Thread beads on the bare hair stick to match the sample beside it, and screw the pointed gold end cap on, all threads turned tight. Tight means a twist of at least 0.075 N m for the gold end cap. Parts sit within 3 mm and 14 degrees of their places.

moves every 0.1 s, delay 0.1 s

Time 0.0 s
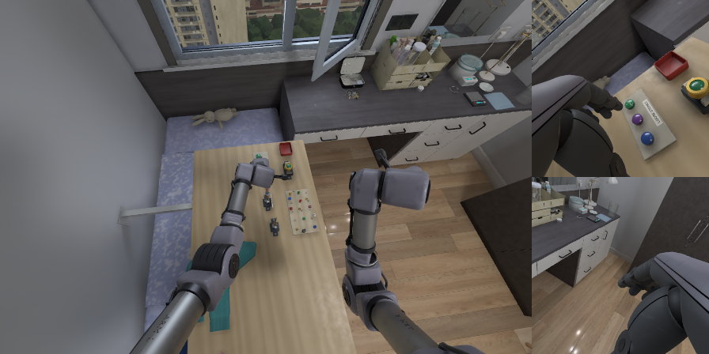C565 R588634309498596529596495526096t515488623i526605624m505606625r484606622l460602603e563651237 L497706350500600500512500401096t515512623i526395624m505394625r484394622l460398603e469631253

hold
L494499501501499500500
L485497504503497501500
L476495505505496501500
L471493506506495502500
L466491504507495502500
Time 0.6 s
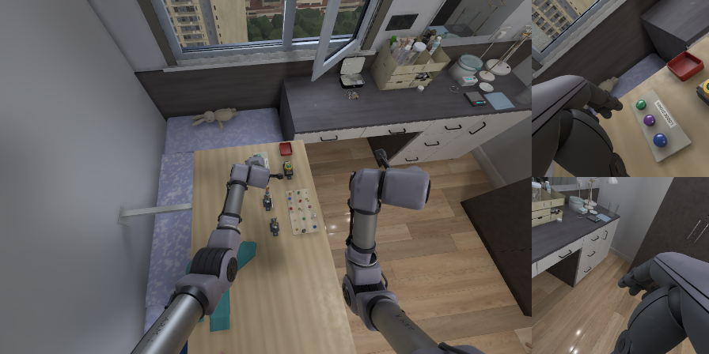C565 R588634309498596529596495526096t515488623i526605624m505606625r484606622l460602603e563651237 L489704352498600506517506402096t515512623i526395624m505394625r484394622l460398603e467635250

L464488504507494502500
L461487502508494503500
L460485501509494503500
L459483497509494504500
L458480495509494505500
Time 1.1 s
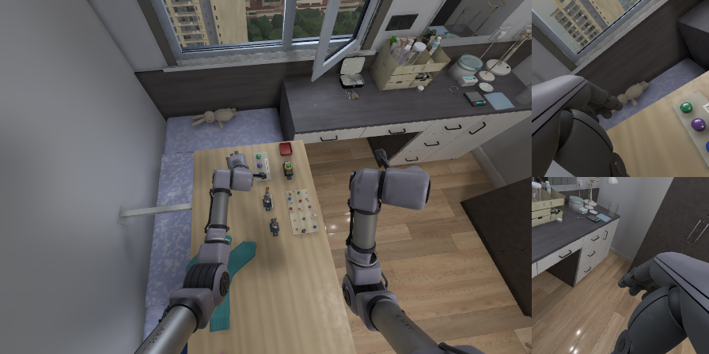C565 R588634309497596529596495526096t515488623i526605624m505606625r484606622l460602603e563651237 L468696353492598520526521406096t515512623i526395624m505394625r484394622l460398603e461642240

L458477492509494505500
L461476490509495505500
L463475488510495505500
L465473487510496505500
L469472485509496505500
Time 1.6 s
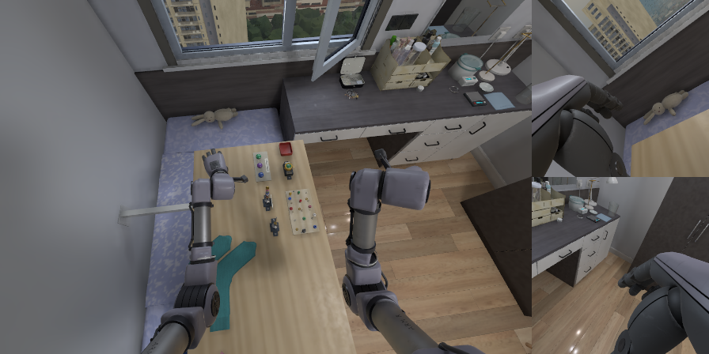C565 R588634309497596529596495526096t515488623i526605624m505606625r484606622l460602603e563651237 L448683348482592535532539414096t515512623i526395624m505394625r484394622l460398603e455649228

L472472485508497506500
L477474485508498505500
L480475485507498505500
L484476485506498504500
L487479486505498504500
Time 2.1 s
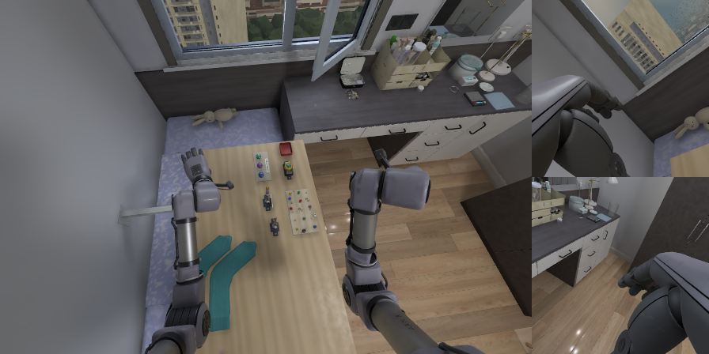C565 R588634309497596529596495526096t515488623i526605624m505606625r484606622l460602603e563651237 L436669341473584546532553421096t515512623i526395624m505394625r484394622l460398603e450653217

L491485490504499503500
hold
L499499500
hold
hold
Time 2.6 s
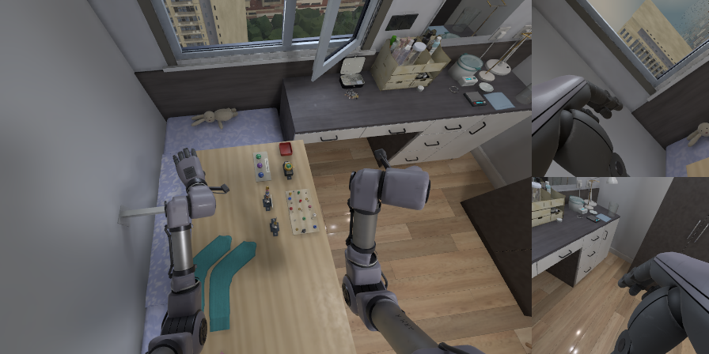C565 R588634309498596529596495526096t515488623i526605624m505606625r484606622l460602603e563651237 L433665338470582549531557424096t515512623i526395624m505394625r484394622l460398603e449653215

L500500500 B499499502
B497496507
B493492514
B489487521
B485482529
B482478536
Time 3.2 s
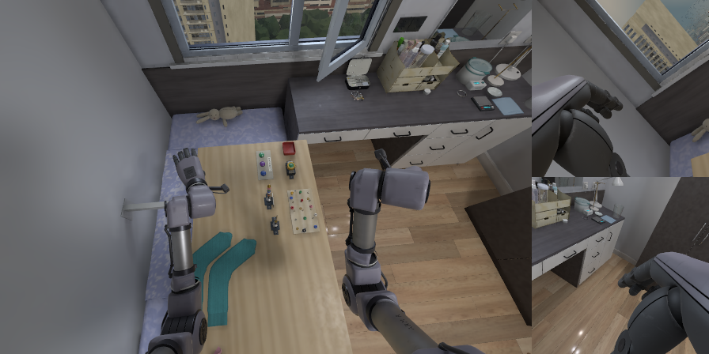C565 R588634306497596528596495529096t515488623i526605624m505606625r484606622l460602603e565651233 L433665332469582548533557424096t515512623i526395624m505394625r484394622l460398603e451654208

B479474543
B476471548
B473467554
B471463560
B469460565
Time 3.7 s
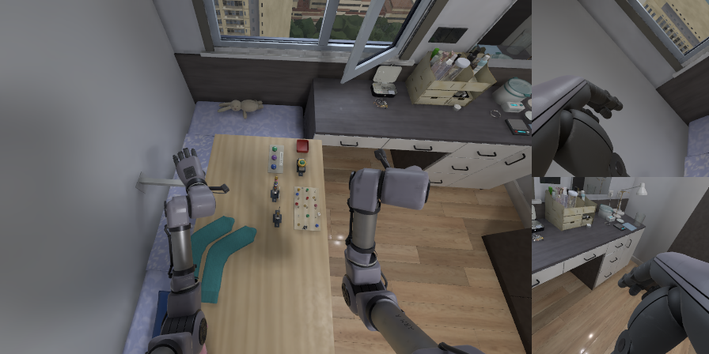C565 R587636310497596528595494531096t515488623i526605624m505606625r484606622l460602603e565653236 L431668332468582547534557425096t515512623i526395624m505394625r484394622l460398603e452656209

B466457571
B464453576
B463452577
B462450580
B460447585
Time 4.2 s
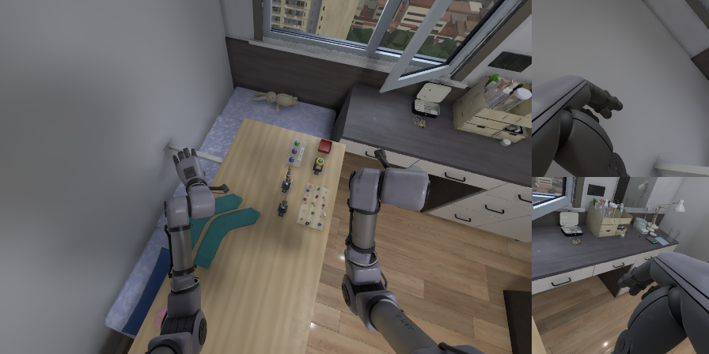C564 R587629312496596528595494532096t515488623i526605624m505606625r484606622l460602603e566647238 L431661333468582547535557425096t515512623i526395624m505394625r484394622l460398603e454649210

B460446586
B459445588
B459446587
B459445589
B459445589
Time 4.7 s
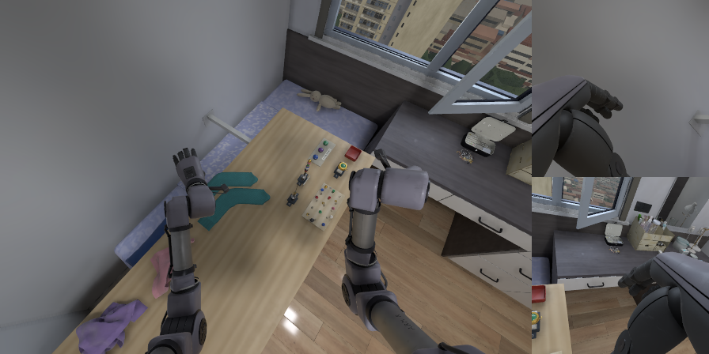C564 R589632311496596528595494532096t515488623i526605624m505606625r484606622l460602603e568649237 L433664331468582547535557425096t515512623i526395624m505394625r484394622l460398603e455652208

B459445588
B459446586
B460448584
B462451579
B464452577
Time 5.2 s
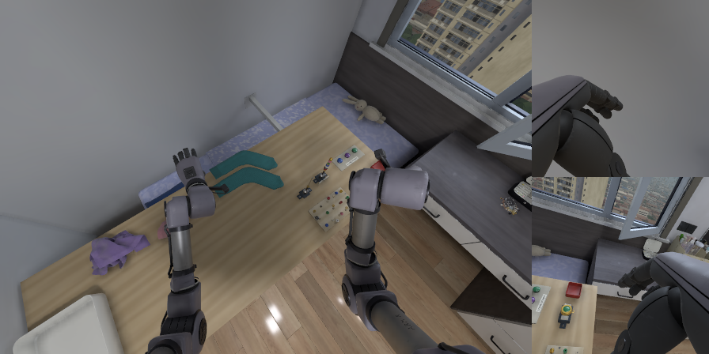C564 R589632314496596528594494533096t515488623i526605624m505606625r484606622l460602603e568649240 L432663332467582547536557426096t515512623i526395624m505394625r484394622l460398603e456651210

B466455572
B467457569
B469461564
B472465558
B474468553
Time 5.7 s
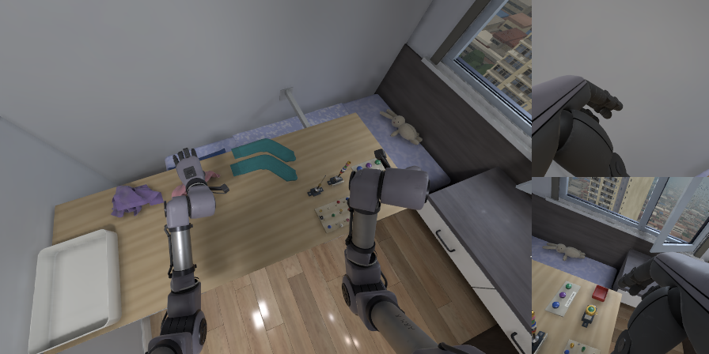C565 R589631310497596528595494531096t515488623i526605624m505606625r484606622l460602603e567649236 L433663332468582547534557425096t515512623i526395624m505394625r484394622l460398603e454651209

B478472546
B481476540
B484480533
B486485526
B490489518
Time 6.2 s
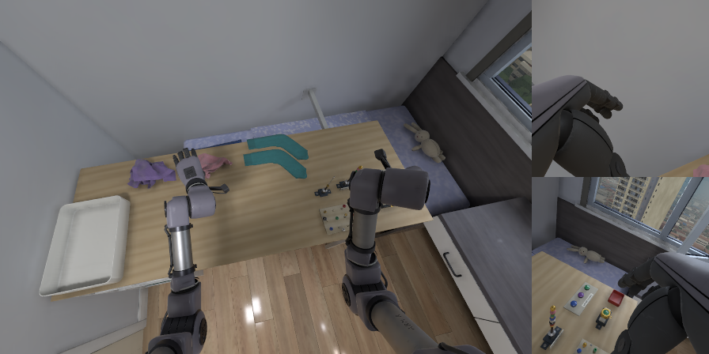C564 R588631311497596528596494528096t515488623i526605624m505606625r484606622l460602603e564649239 L433663338469582548532557424096t515512623i526395624m505394625r484394622l460398603e450651214

B494493511
hold
hold
hold
hold
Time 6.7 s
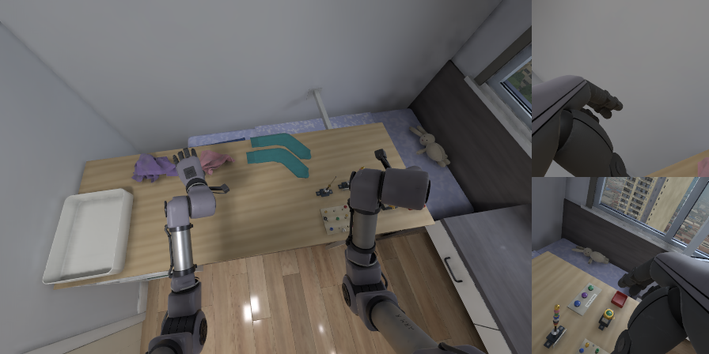C564 R591633312498596529596495526096t515488623i526605624m505606625r484606622l460602603e566651239 L437665342470582549531557423096t515512623i526395624m505394625r484394622l460398603e452653218

hold
Rm500498500
Rm500481499r501490501l500498501
Rm500456485r504458494l505476507
Rm500445462r505437467l511447495
Ri500499500m500460456r503450447l512440467
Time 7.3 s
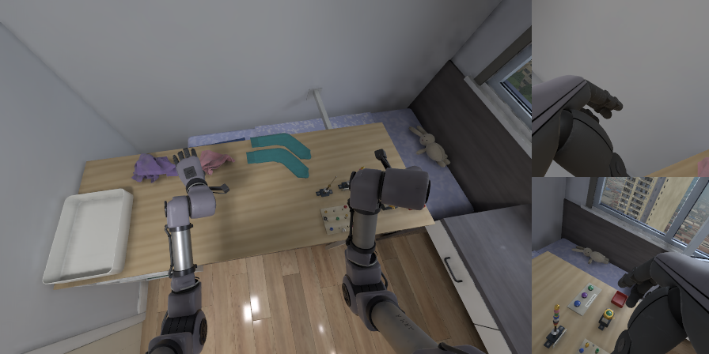C564 R591633312498596529596495526080t515488623i526605624m505561609r488562613l466574609e566651239 L437665342470582549531557423096t515512623i526395624m505394625r484394622l460398603e452653218

Rr501479458l507463454
Rr500496480l501490466
Ri500501500m500499494r500499493l499502485
Ri500499501m500500495r500500495l500501494
R500504497t500503501i499492501
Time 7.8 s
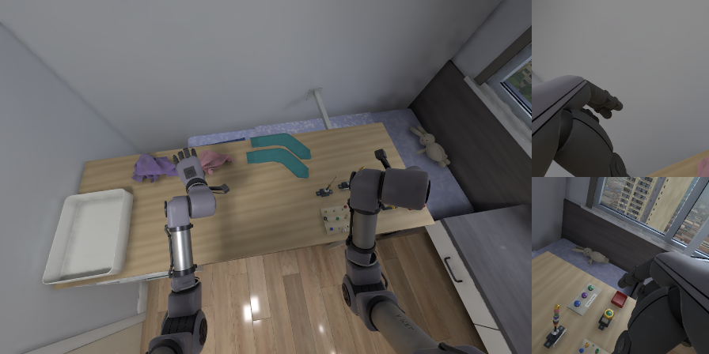C564 R591633312498596529596495526072t515488623i526605625m505543576r489539568l473538561e566651239 L437665342470582549531557423096t515512623i526395624m505394625r484394622l460398603e452653218

R501511492501500501500t500507501i499488501
R501521485502500502500t500510501i499488500
R502528479503499504500t500511500i499490495
R502535475505499505500t500510498i499490491
R503538472506499506500t500510493i499490487
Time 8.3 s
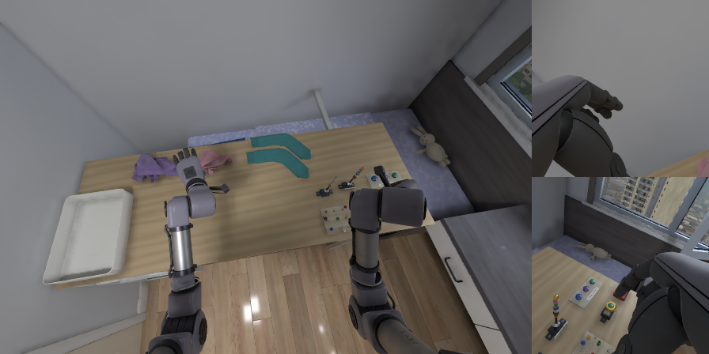C564 R592645304493594533596498527048t515502624i524585621m505544574r489540567l473538560e571654220 L437665342470582549531557423096t515512623i526395624m505394625r484394622l460398603e452653218

R503541470507499507500t500510489i499491489
R503542470507499508500t500510486i499491493
R503539472506499507500t500510490i499491497
R502536474505499506500t500510495i499494499
R502530478504500504500t500511499i500495500
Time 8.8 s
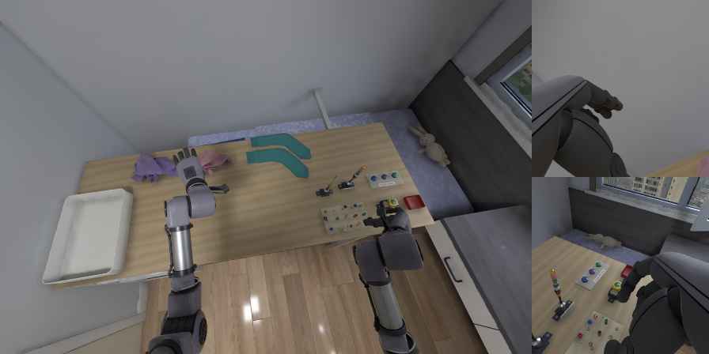C564 R593665290481588543596506528024t515518608i523570609m505544574r489540567l473538560e586646184 L437665342470582549531557423096t515512623i526395624m505394625r484394622l460398603e452653218

R502524483503500503500t500505500i500495500
R501514490t500502500
R500506496t500501500
Ri500499500
Rt500503500
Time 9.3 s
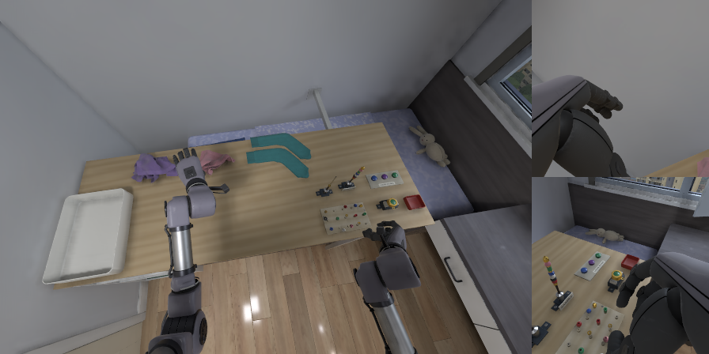C564 R593672285479587545595508529015t516525609i523565609m505544574r489540567l473538560e587641175 L437665342470582549531557423096t515512623i526395624m505394625r484394622l460398603e452653218

Rt500502499i500497499r500500499l500500499
R501502500t500501500i500499500 L500502500
R500507500t500502499i500497499e502507500 L500507500e500507500
R500514500t500501500i500501500e501515500 L500515500e500516500
R500521500e500521500 L500522500e500521500
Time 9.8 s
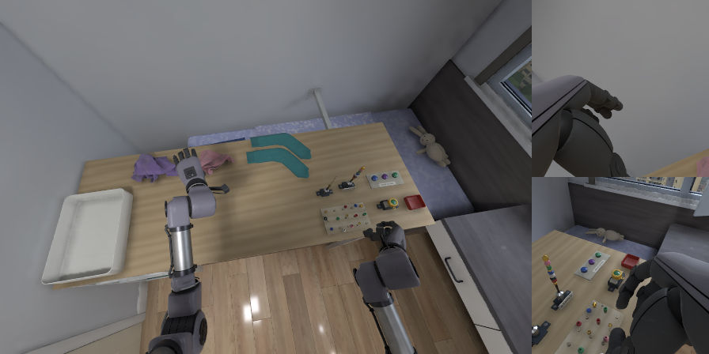C564 R593674285479587545595508529011t516528608i522563609m505544574r489540566l473538559e588643175 L437667342470582549531557423096t515512623i526395624m505394625r484394622l460398603e452655218

R500526500i500502501e499522499 L500526500e500522499
R500527500e498522499 L500526500e500522499
R500523500e499521499 L500523500e500522499
R500521500e500521500 L500520500e500521500
R500521500e501521500 L500521500e500522500
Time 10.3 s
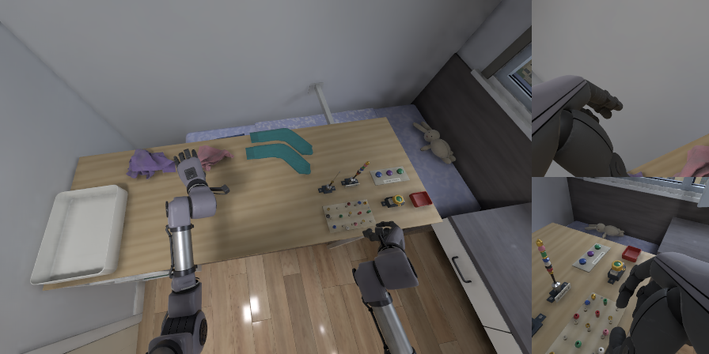C564 R592675283479587545595508530011t516528608i523565610m505544574r489540566l473538559e587643172 L435668337470582548531557424096t515512623i526395624m505394625r484394622l460398603e451655213

R500522500e500522500 L500522500e500522500
R500521500e501521500 L500521500e500522500
R500522500e500522500 L500522500e500522500
R500521500e500521500 L500521500e500522500
R500520500e500521500 L500521500e500521500
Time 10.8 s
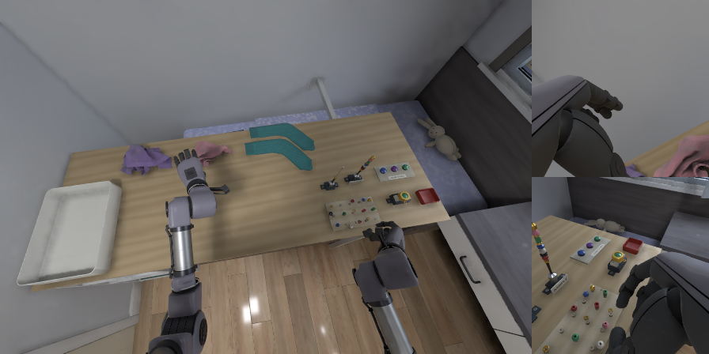C565 R596674283479587545595508530011t516528608i523565610m505544574r489540566l473538559e592641173 L439667337469582548532557424096t515512623i526395624m505394625r484394622l460398603e456653213

R500517500e502521500 L500517500e500521501
R500511500e503518501 L500511500e500518501
R500504500
hold
hold
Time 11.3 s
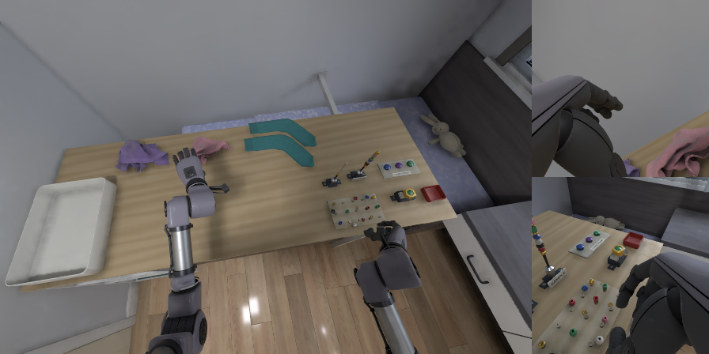C565 R588674286479587545595508529011t516528608i523565610m505544574r489540566l473538559e584643177 L432667342470582549531557424096t515512623i526395624m505394625r484394622l460398603e447655218

hold
hold
R497507506499501500500
R494516513499503499500
R490525520498505499500
R488531524496507498500
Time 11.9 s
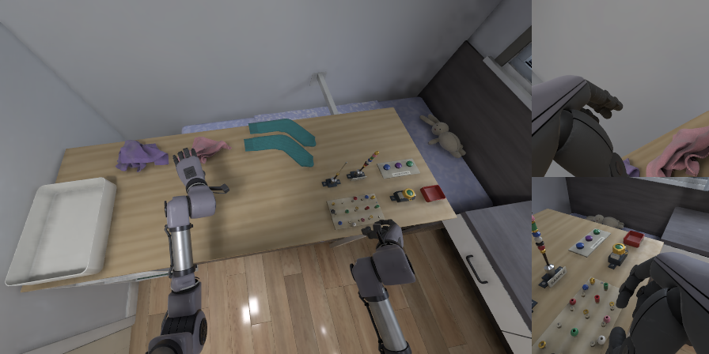C565 R594673286481587545596508527011t516528608i523565610m505544574r489540566l473538559e582643178 L439662338470582549531557424096t515512623i526395624m505394625r484394622l460398603e455650214

R486536529494510497500
R485538532494512497500
R483539533494512498500
R484538532494511498500
R486537531495510498500
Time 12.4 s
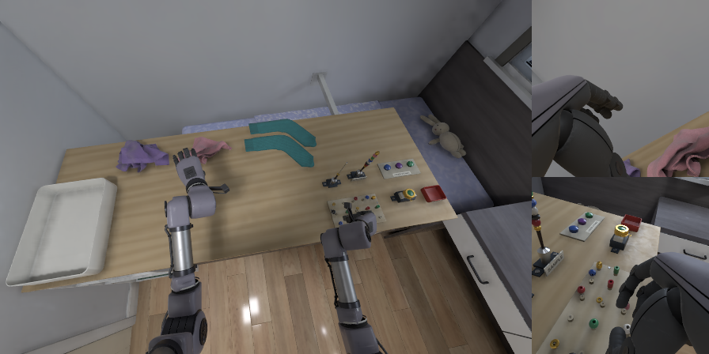C565 R580697305492592538600505508011t516528608i523565610m505544574r489540566l473538559e553657206 L432667342470582549531557424096t515512623i526395624m505394625r484394622l460398603e448656218

R487534528496507499500
R490527521
R493521516499501500500
R497511508
hold
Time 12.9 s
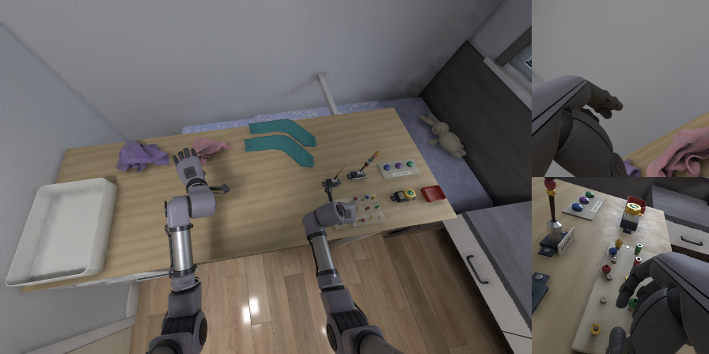C565 R575712317496594534600504499011t516528608i523565610m505544574r489540566l473538559e549657220 L432667342470582549531557424096t515512623i526395624m505394625r484394622l460398603e448656218

hold
hold
R499505506
R498511512
R498514512
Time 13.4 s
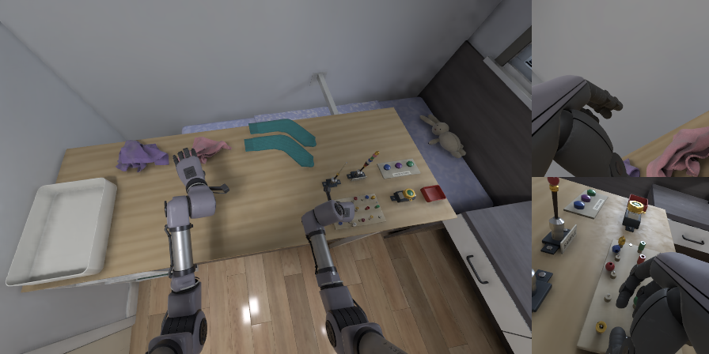C565 R574714319496594534600504499011t516528608i523565610m505544574r489540566l473538559e549657223 L432667342470582549531557424096t515512623i526395624m505394625r484394622l460398603e447656218

R499515507500501500500
R499513502
R499510501
hold
hold
